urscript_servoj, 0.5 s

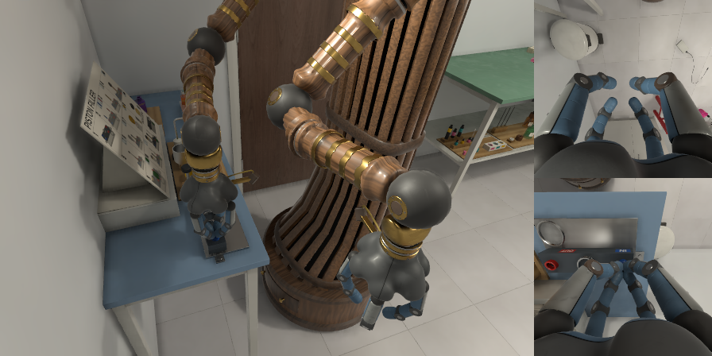R joints 1 49 -78 74 47 -88 37, 595 175 874, 0 0 -100, 83 55 0, 5, tips 0 -12 179, 13 0 179, 0 12 179, -12 0 180. L joints -27 42 99 115 -43 -103 -56, 416 546 923, -2 -2 -100, -86 -50 2, 40, tips 0 30 179, 30 0 179, 0 -30 179, -30 0 179. Torso joints 511. Base. Camera 775 732 1514, -40 -66 -63, -86 51 2
servoj([0.0088, 0.8506, -1.3646, 1.2969, 0.8270, -1.5382, 0.6376]) # right
rq_move(249) # right
set_thumb([0.000, -0.012, 0.179]) # right
set_index([0.013, 0.000, 0.179]) # right
set_middle([0.000, 0.012, 0.179]) # right
set_ring([-0.012, 0.000, 0.180]) # right
servoj([-0.4778, 0.7248, 1.7300, 1.9989, -0.7457, -1.8050, -0.9703]) # left
rq_move(203) # left
set_thumb([0.000, 0.030, 0.179]) # left
set_index([0.030, 0.000, 0.179]) # left
set_middle([0.000, -0.030, 0.179]) # left
set_ring([-0.030, 0.000, 0.179]) # left
set_torso([0.511])
set_base([0.000, 0.000, 0.0000])

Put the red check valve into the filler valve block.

servoj([0.2130, 0.8174, -1.4446, 1.5755, 0.8127, -1.6623, 0.6891]) # right
rq_move(221) # right
set_thumb([0.000, -0.023, 0.179]) # right
set_index([0.023, 0.000, 0.179]) # right
set_middle([0.000, 0.023, 0.179]) # right
set_ring([-0.023, 0.000, 0.179]) # right
servoj([-0.4804, 0.7249, 1.7316, 2.0044, -0.7451, -1.8073, -0.9725]) # left
rq_move(202) # left
set_base([0.000, 0.000, -0.0002])
